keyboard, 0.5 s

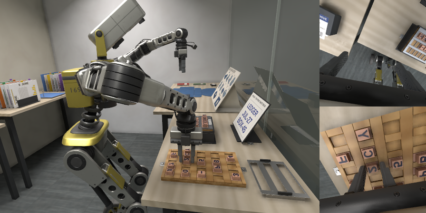R 80 391 617, 0 100 0, 98 0 -20, 33. L 132 115 1173, 0 100 0, 3 0 -100, 110. Base. Camera 1183, -2 28 96, 100 5 0

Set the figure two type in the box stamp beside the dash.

R> r1 x33
